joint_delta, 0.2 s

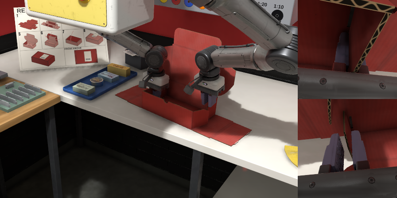R joints 44 43 -88 106 38 -70 80, 399 -197 84, 17 -2 -99, 12 99 0, 16. L joints 49 17 -98 79 52 -66 66, 418 41 20, 0 0 -100, 14 99 0, 3. Torso joints 571. Camera -758 -671 701, 76 48 -45, 54 -84 3

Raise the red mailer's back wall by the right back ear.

R531518504541563462504500 L495497498488498507499497 T498
